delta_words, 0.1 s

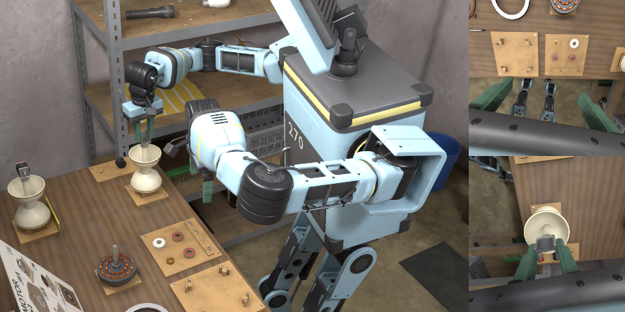R -217 969 1401, 0 100 0, -79 0 -62, 32. L -33 901 1102, 0 100 0, -32 0 95, 110. Base. Camera 1199, 4 59 81, 100 -6 0

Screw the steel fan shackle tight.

R up 1 cw 27 close 32 L right 0
